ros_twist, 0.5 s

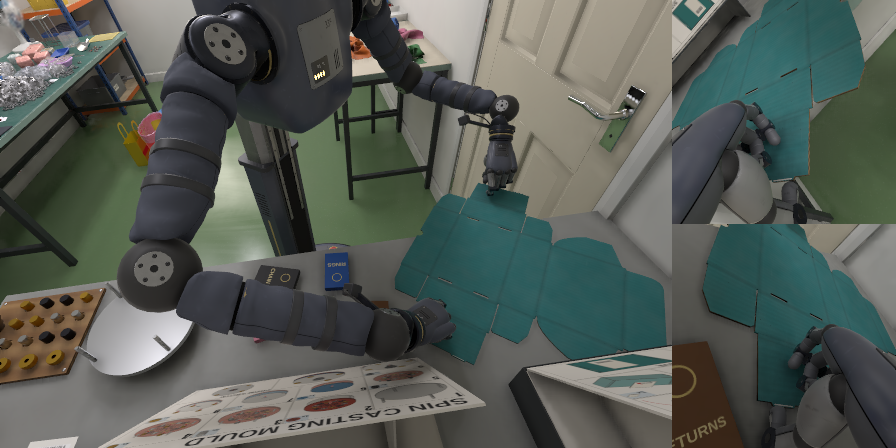R 471 -251 -1, 4 10 -99, 34 93 11, 27, tips 16 18 106, 16 76 107, 6 43 74, -10 41 66, -21 39 59. L 469 244 -2, 3 -10 -99, -35 93 -11, 27, tips 16 -18 107, 16 -76 108, 6 -43 74, -10 -41 66, -22 -39 60. Base. Camera 528 -569 634, -42 56 -71, 85 53 -9

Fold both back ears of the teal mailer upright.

right_twist: {linear: {x: 0.001, y: 0.002, z: -0.002}, angular: {x: 0.00, y: 0.00, z: 0.00}}
right_gripper: {position: 0.027}
right_thumb: {thumb_x: -0.002, thumb_y: -0.001, thumb_z: 0.002}
right_index: {index_x: 0.000, index_y: 0.000, index_z: 0.000}
right_middle: {middle_x: 0.000, middle_y: 0.000, middle_z: 0.000}
right_ring: {ring_x: 0.000, ring_y: 0.000, ring_z: 0.000}
right_little: {little_x: 0.000, little_y: 0.000, little_z: 0.000}
left_twist: {linear: {x: 0.001, y: -0.002, z: -0.004}, angular: {x: 0.00, y: 0.00, z: 0.00}}
left_gripper: {position: 0.027}
left_thumb: {thumb_x: 0.000, thumb_y: 0.000, thumb_z: 0.000}
left_index: {index_x: 0.000, index_y: 0.000, index_z: 0.000}
left_middle: {middle_x: 0.000, middle_y: 0.000, middle_z: 0.000}
left_ring: {ring_x: 0.000, ring_y: 0.000, ring_z: 0.000}
left_little: {little_x: 0.000, little_y: 0.000, little_z: 0.000}
cmd_vel: {linear: {x: 0.000, y: 0.000}, angular: {z: 0.000}}
